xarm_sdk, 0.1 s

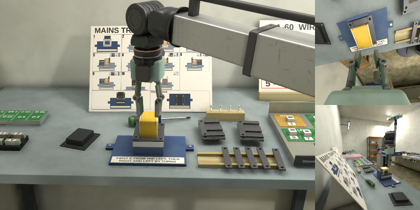R 638 -494 140, 0 0 -100, -98 21 0, 35. Base. Camera 566 285 505, 6 -91 -41, -100 -6 -2
arm.set_servo_cartesian([638.0, -493.7, 139.7, -179.9, 0.0, -102.2])
arm.set_gripper_position(312)
base.move(0.0, 0.0, 0.0)

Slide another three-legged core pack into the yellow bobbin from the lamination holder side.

arm.set_servo_cartesian([578.6, -514.3, 131.7, -179.9, 0.0, -123.7])
base.move(0.1, 0.0, 0.0)
